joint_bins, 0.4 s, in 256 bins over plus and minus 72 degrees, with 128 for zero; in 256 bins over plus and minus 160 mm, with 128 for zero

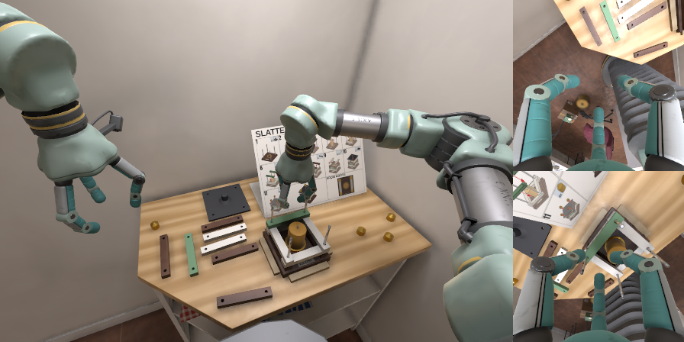R joints 95 53 -92 108 -125 109 14, 485 -279 170, 6 -1 -100, -99 -11 -6, 40, tips 0 -30 147, 22 15 146, -22 15 146. L joints 114 29 -91 103 -107 118 -55, 450 108 316, 0 0 -100, 0 -100 0, 63, tips 0 40 147, 35 -20 147, -34 -20 147. Torso joints 375. Base. Camera 107 -33 603, 74 -29 -61, -36 -93 0

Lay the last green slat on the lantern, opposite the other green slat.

132 115 123 125 134 124 85 79 128 128 128 128 128 128 127 128 129 128 128 128 128 128 128 128 114 128 128 128 128 128 128 128 128 128 128 128 128 128
